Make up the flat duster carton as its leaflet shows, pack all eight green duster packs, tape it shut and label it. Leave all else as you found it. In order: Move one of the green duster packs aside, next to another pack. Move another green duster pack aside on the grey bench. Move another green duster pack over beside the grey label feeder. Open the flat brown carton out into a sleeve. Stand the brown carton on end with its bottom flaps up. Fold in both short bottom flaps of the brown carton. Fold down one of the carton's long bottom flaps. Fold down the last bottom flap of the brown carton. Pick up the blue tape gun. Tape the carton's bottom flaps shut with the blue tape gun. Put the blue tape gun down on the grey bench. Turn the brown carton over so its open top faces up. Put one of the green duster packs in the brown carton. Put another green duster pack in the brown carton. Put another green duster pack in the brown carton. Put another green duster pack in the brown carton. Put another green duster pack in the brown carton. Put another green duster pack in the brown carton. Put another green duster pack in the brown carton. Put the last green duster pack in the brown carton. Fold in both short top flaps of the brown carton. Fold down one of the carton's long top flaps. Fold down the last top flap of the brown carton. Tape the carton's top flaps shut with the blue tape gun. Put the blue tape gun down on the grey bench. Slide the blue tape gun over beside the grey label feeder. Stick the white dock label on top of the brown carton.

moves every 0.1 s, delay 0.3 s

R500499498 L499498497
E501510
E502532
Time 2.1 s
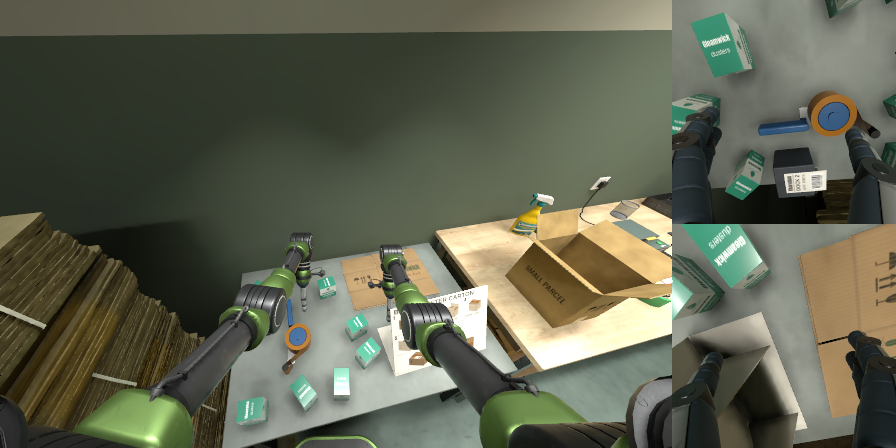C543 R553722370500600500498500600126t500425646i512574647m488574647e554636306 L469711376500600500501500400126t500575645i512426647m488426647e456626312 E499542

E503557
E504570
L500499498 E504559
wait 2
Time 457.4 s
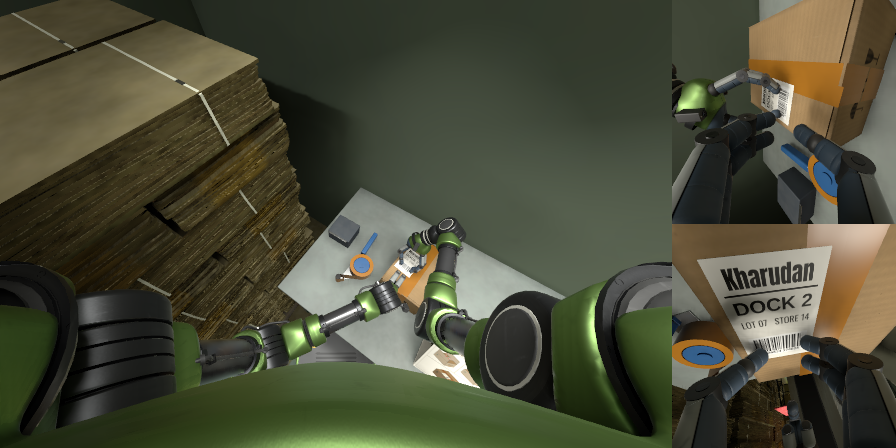C561 R574724328476587457574487434033t500476645i512525647m488525647e565654265 L558712310554559561461581456019t500519645i512483646m488483647e456656249 E500560

Rt500495502
Rt500494502
Ri500501500
Rt500493502
R498504497t500493503 L496500500499499500500t500504500i500495500m500495500
R498496497t500492503 L482499502493497501500t500513500i500487500m500487500
R498486497t500491503 L464498505487493502500t500520500i500480500m500480500
R498477497 L444497509482490502500
R501468500501499499500t500494500i500503500m500504500 L430496514481486502500
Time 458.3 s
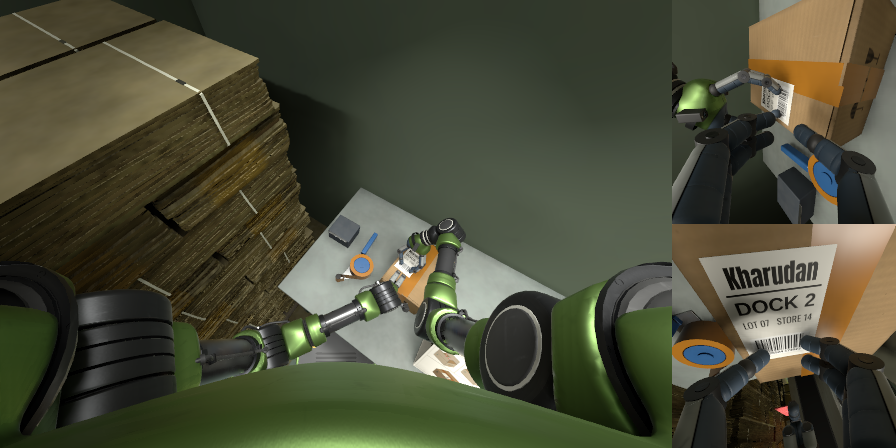C561 R574724328476587457574488434032t500476644i512525646m488525647e565654265 L558713310553559561461581456020t500519645i512482646m488482647e456656250 E500560

R512460507504496499500t500491499i500512500m500512500 L423498518484484502500
R526452515508492499500t500493498 L422500521489482502500
R540447523512492498500m500509500 L422504524495481502500
R548445529514495496500 L423507526500480502500
R553445531516502493500 L423510526504480503500
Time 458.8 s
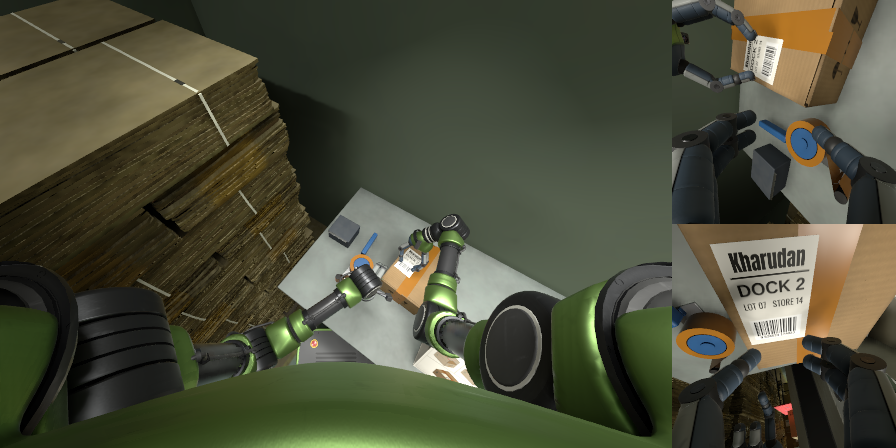C561 R575716328477588457575488435046t500465647i512529646m488529647e564654262 L537712314544572554467569435059t500539645i512463646m488463647e448657246 E500560

R554445532516508491500 L423512525507479504500
R555445531516514489500 L422513522510480505500
R554446530516518489500 L422513519512481506500
R549452526515519490500 L430512515513484507500
R541460521513518491500 L441509511512487507500
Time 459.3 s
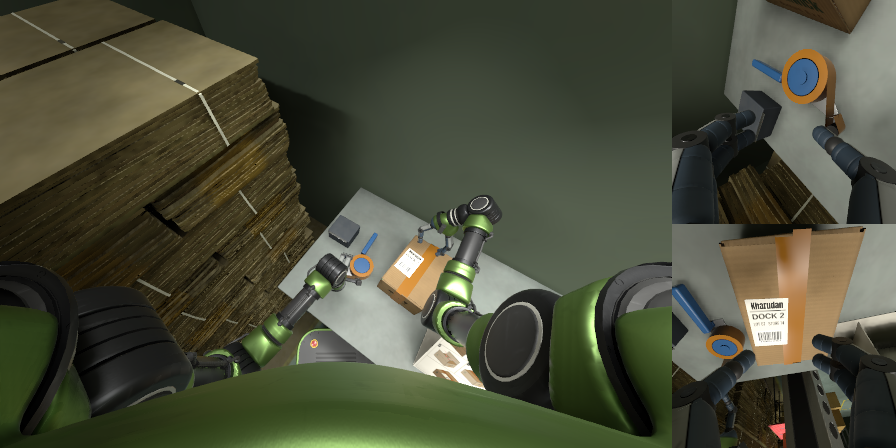C561 R593695339484595474577495436060t500461645i512537646m488538647e570652269 L507715324527574561483567427059t500539645i512462646m488462647e439656237 E500560

R527473513509513494500 L461506507509492505500
hold
R505494502
hold
hold
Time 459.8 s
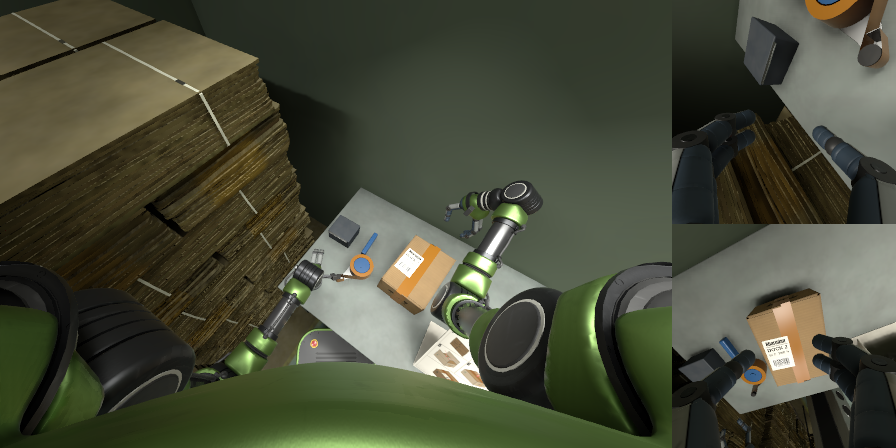C561 R610679350492599494561500421060t500461645i512537646m488538647e577649273 L483719331509566574491575434059t500539645i512462646m488462647e435655227 E500560

hold
hold
hold
hold
hold
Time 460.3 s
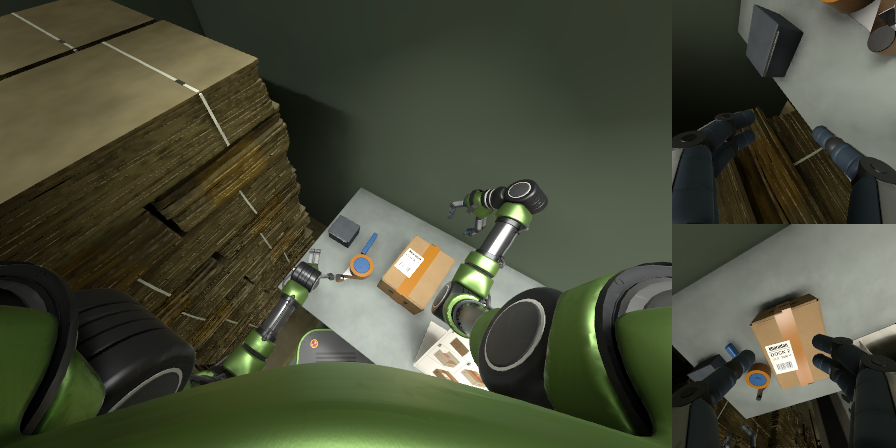C561 R613677351494600497557501418060t500461645i512537646m488538647e577649273 L479720331506564577492577437059t500539645i512462646m488462647e434654226 E500560

hold
hold
hold
hold
hold
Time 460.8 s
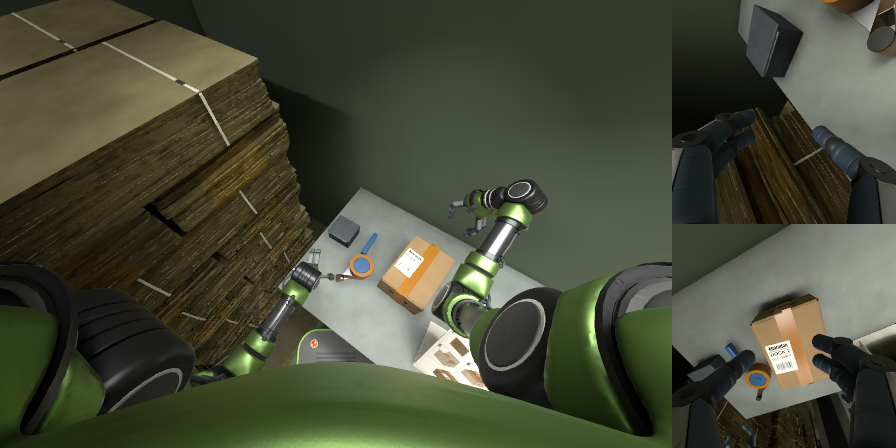C561 R613677351494600497557501418060t500461645i512537646m488538647e577649273 L479720331506564577492577437059t500539645i512462646m488462647e434654226 E500560

done
